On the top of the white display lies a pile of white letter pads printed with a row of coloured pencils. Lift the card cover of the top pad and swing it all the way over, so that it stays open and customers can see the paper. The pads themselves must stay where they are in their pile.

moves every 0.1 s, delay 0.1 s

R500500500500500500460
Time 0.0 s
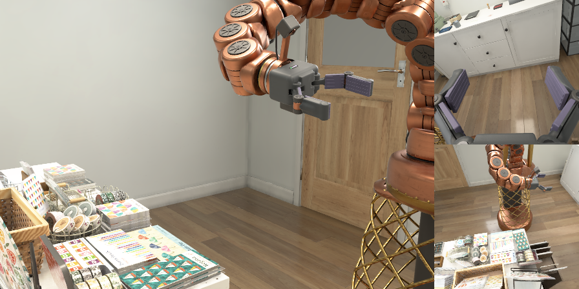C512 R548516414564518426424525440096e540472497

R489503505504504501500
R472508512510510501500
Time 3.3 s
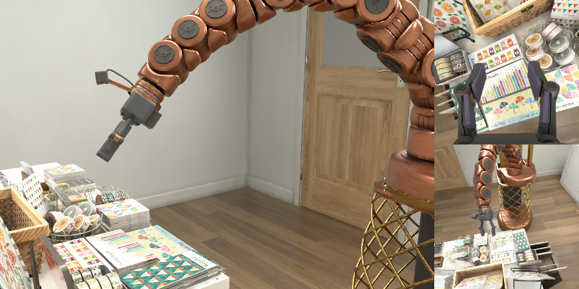C512 R445548465445577467474522594056e530469495

Re503507501
Re503507501
Re503507501
Re503507501
Re503507501
Re503507501
Re503507501
Re503507501
Re503507501
Re503507501
Re503507501
Re503507501
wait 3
R500503500e500503500
R500510500e500510500
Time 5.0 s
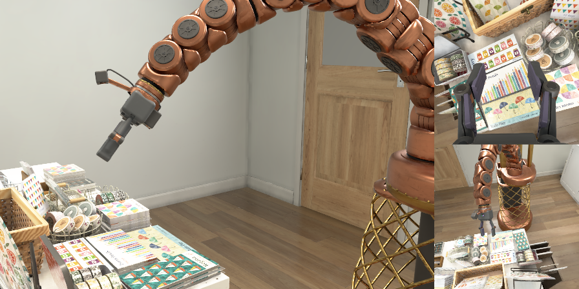C512 R445548465445577467474522594056e530469495

R500517500
R500516501
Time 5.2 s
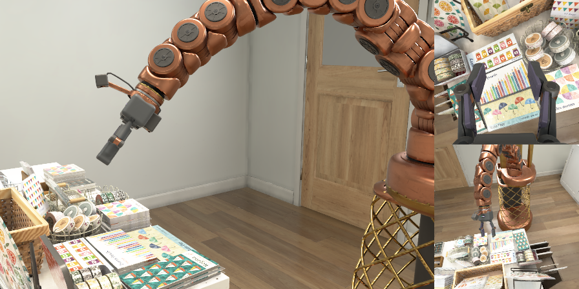C512 R445551466445577467474522594056e530470494

Re501509505
R500501500e502506505
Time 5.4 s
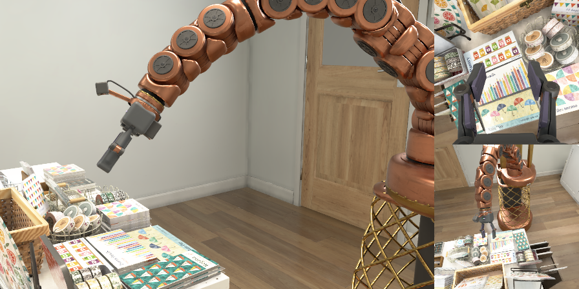C512 R445554465445577467474522594056e530473494

Re503505505
Re503505505
Re503505505
Re503505505
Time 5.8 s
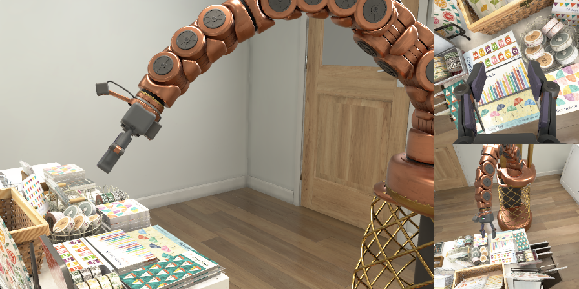C512 R445554465445577467474522594056e529473494

Re503505505
Re503505505
Re503505505
Re503505505
Re503505505
Re503505505
Re503505505
Re503505505
Re503505505
Re503505505
R500500500
hold
R500505500
R500524500
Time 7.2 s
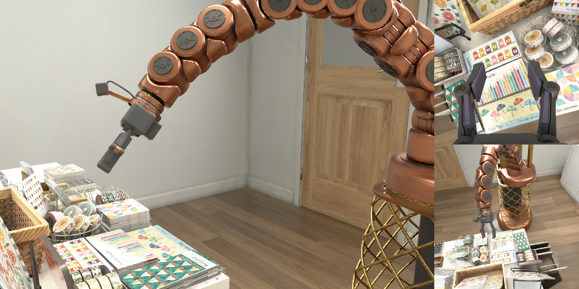C512 R445554465445577467474522594056e530473494

R501543500
R501549500
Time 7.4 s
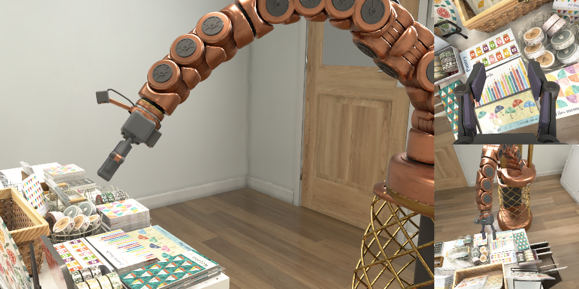C512 R445561465445577467474522594056e528476494

R501539501
R501523501
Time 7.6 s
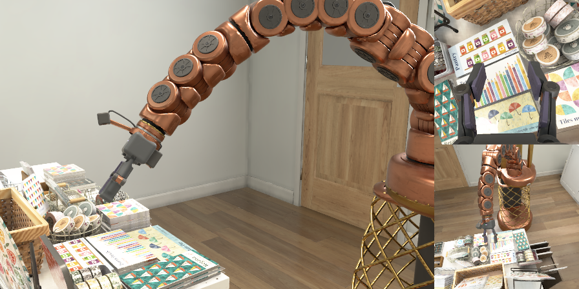C512 R445571466445577467474522594056e525482495

hold
hold
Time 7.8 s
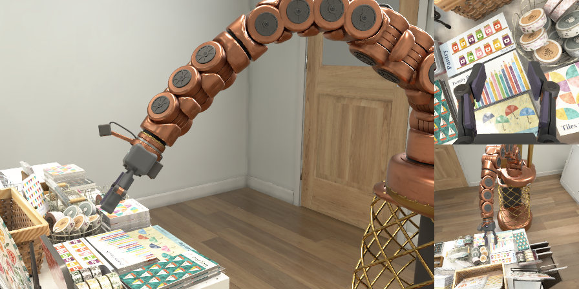C512 R445575466445577467474522594056e524486495

hold
R501519501
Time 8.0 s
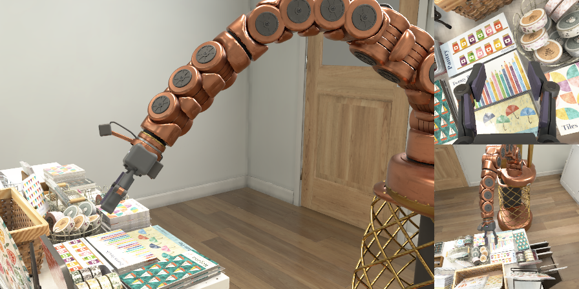C512 R445575466445577467474522594056e524486495

R502535502
R502533501
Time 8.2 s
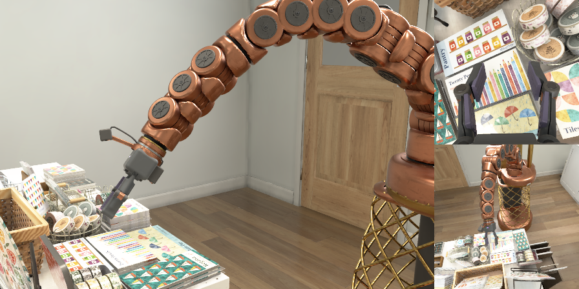C512 R446580466445577467474522594056e523488495

R501517500
R501510499
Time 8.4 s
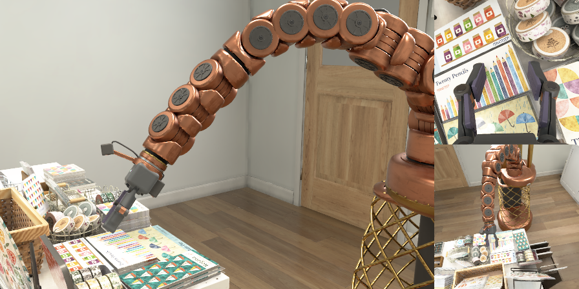C512 R446586466445576467474522594056e522494496

R501507499
R502504498
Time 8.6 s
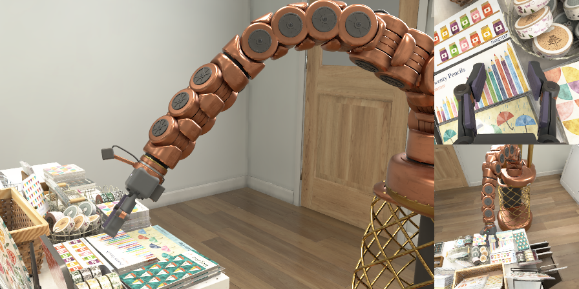C512 R446588466445577467474522594056e522496496

R502498498500499500500
R504481495500497500500
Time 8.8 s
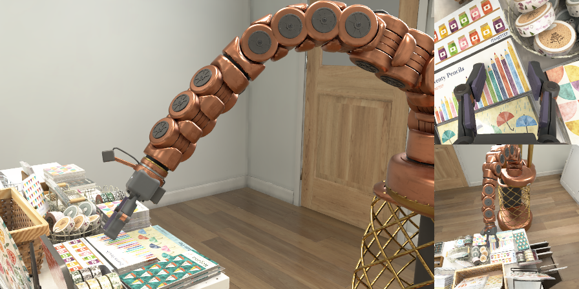C512 R446588466445577467474522594056e522497495

R507464492500494500500
R511457489500491500500
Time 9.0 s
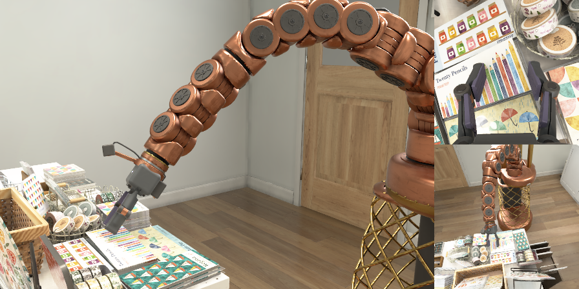C512 R447583464446576465471522593056e522494496

R512457486500490500500
R515459483499491501500
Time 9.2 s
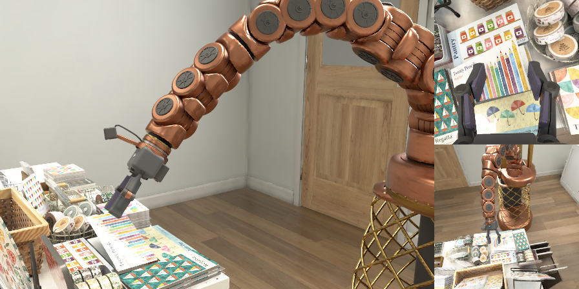C512 R450574462448576462465522591056e525486496

R517462480497493502500
R517464477496498503500
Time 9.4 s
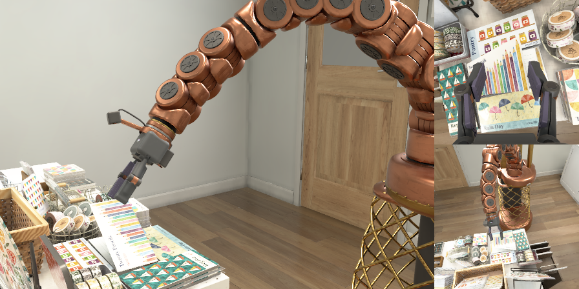C512 R453565458450575458459522589056e528480495

R517470475496502504500
R517475474496505505500
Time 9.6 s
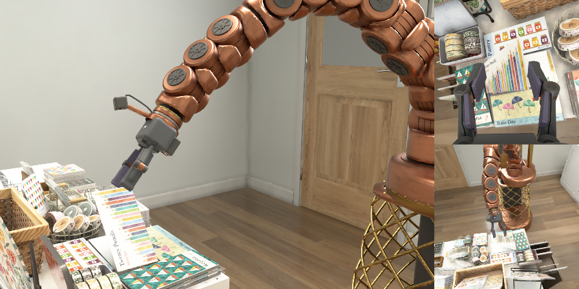C512 R457558453448573456458523588056e532474494

R517480474497507505500
R516488473500505506500
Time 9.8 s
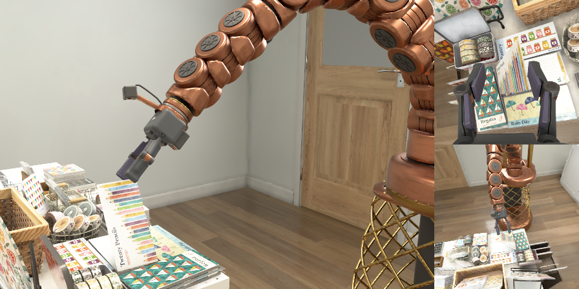C512 R460553447443569456461524589056e537470493

R515493472502503508500
R509498480502501506500
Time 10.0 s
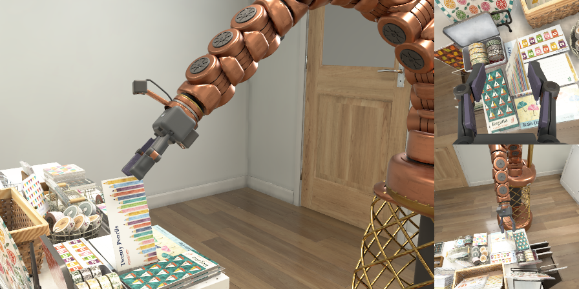C512 R464551441438566458463522590056e541469491

R505500491
R500500498501500501500
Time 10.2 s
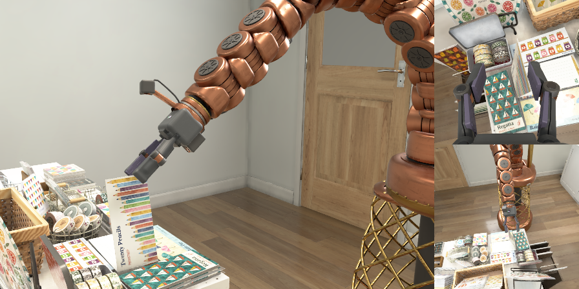C512 R465550438436565459462520590056e543471490

hold
R500500500500500500474
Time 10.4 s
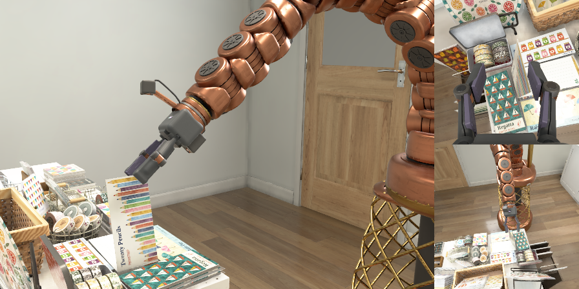C512 R465551437435565459462519591056e543471490

R503501491503497503500
R506503476508492508500
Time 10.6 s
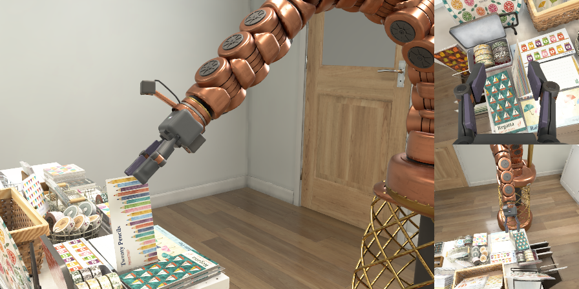C512 R466551437435564459462518590054e543471490

R513508466511489511500
R522513465511488511500
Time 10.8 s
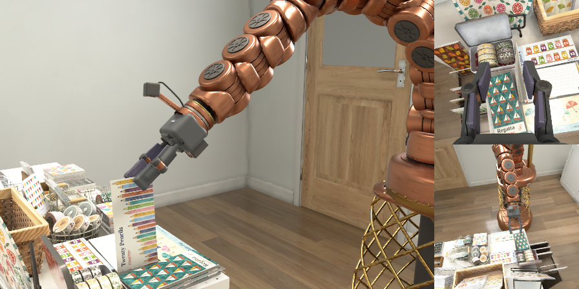C512 R467552430434563459454509588039e544473487

R527517466511488511500
R529520464511488511500
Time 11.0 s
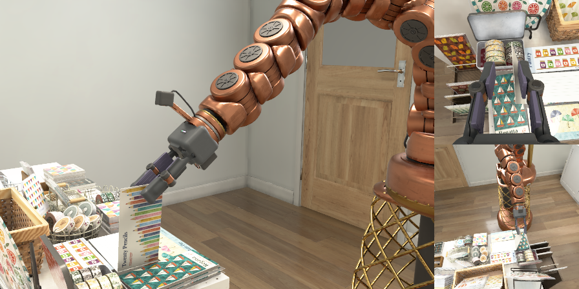C512 R472555423433561458446498584030e545477485

R527525466511488510500
R524529471511489510500
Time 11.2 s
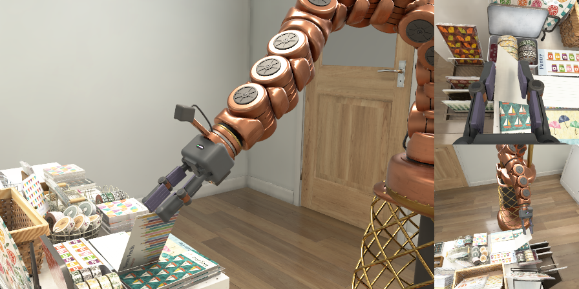C512 R478559415432559457439486578030e547482482

R519531478507493507500
R514531486503497503500
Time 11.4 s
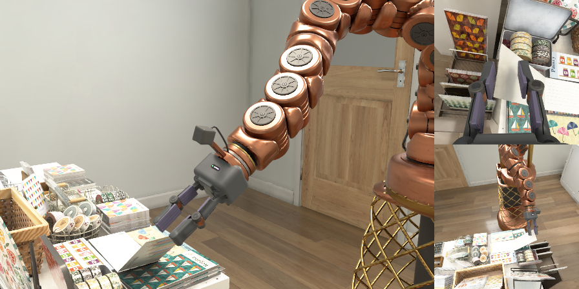C512 R483566410431558456435476572030e548488477

R510530493
R507528498
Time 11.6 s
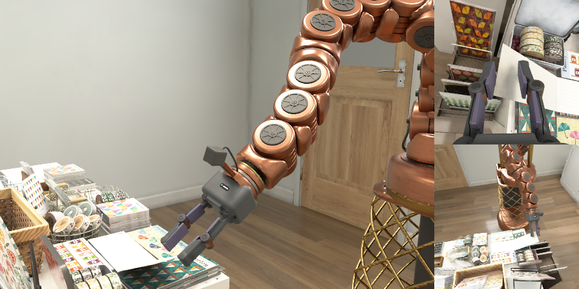C512 R486573407431558456434475571030e549494474

R504525502
R503522504500501500518e489502483
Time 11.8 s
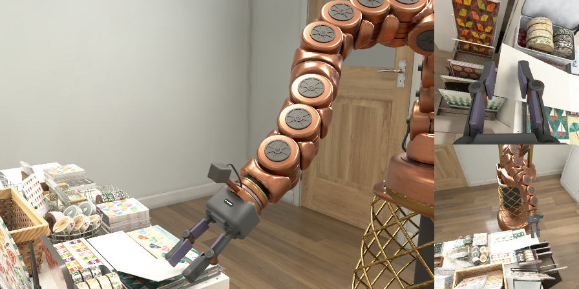C512 R487579407431558456434475571030e550499473

R502515502e489494479
R504512499500500500540e494496484
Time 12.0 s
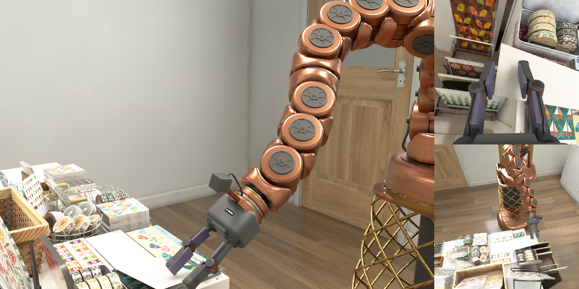C512 R487582407430557457435474571032e548501471

R507500497500500500540e501495494
R508487497500500500540
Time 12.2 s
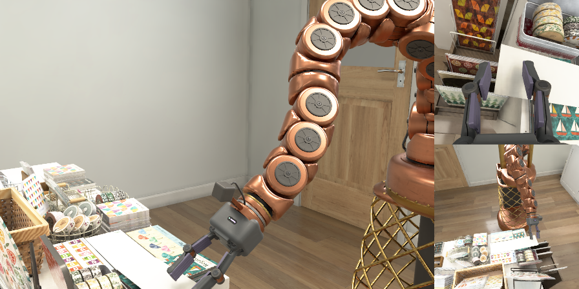C512 R488584407430557456434474571046e547500467

R511476502498502498540
R514468508496504495537
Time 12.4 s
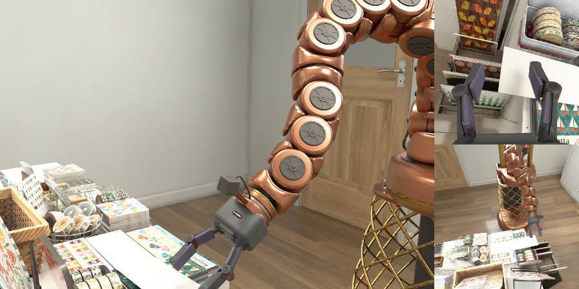C512 R490581406430557457435475571063e548498467

R518462514494506493500
R518460518493507492500e513461526
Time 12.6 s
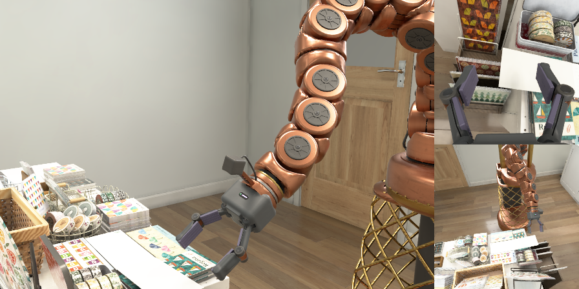C512 R494573409431558457437480575081e549492471

R516464520494506492500e512464524
R514471518494505493500e512470522
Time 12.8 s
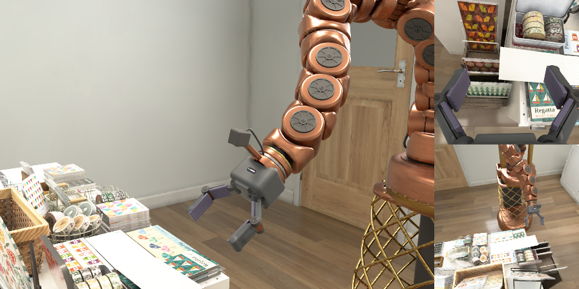C512 R498564413432560458440487579096e552484476

R508482512496504495500e508482514
hold
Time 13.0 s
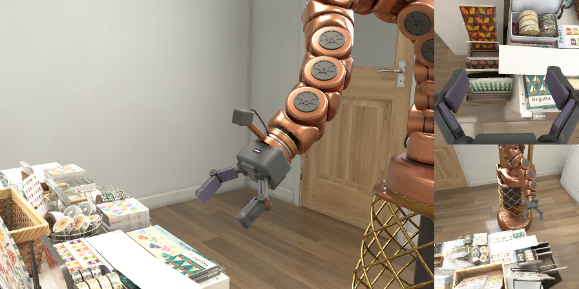C512 R500559417433561458443493582096e555477481

R501500500
hold
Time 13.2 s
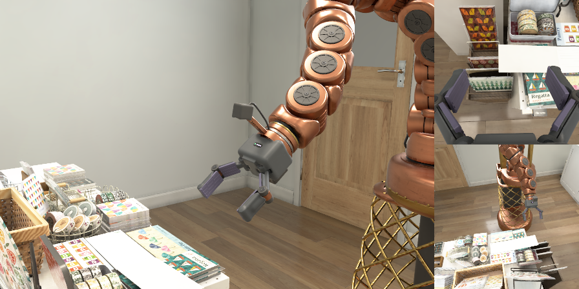C512 R501558417433561458443494582096e556475483

hold
hold
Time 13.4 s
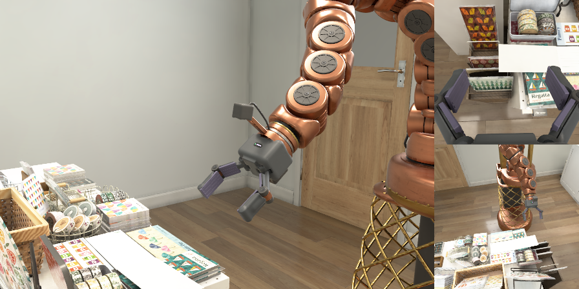C512 R501558417433561458443494582096e556475483

hold
hold
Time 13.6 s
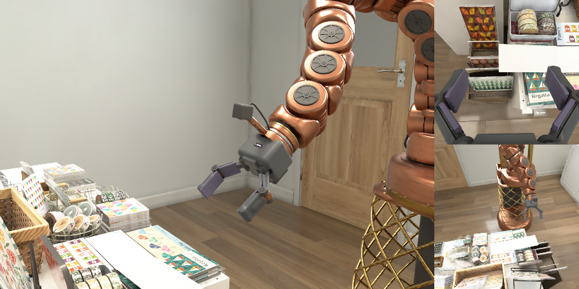C512 R501558417433561458443494582096e556475483

hold
hold
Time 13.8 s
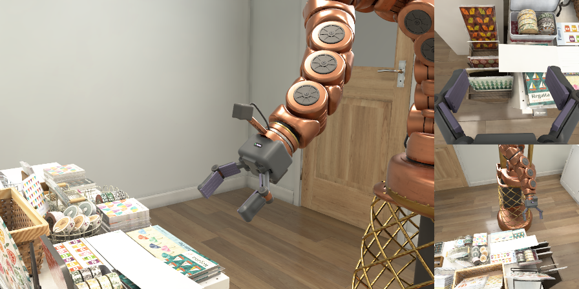C512 R501558417433561458443494582096e556475483

hold
hold
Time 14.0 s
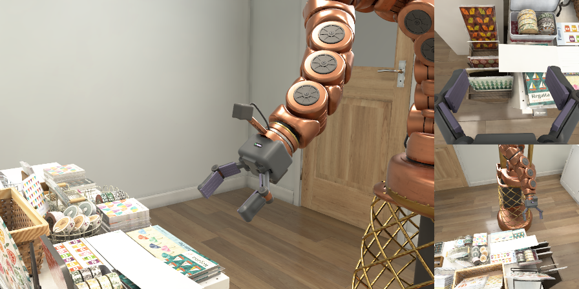C512 R501558417433561458443494582096e556475483

done
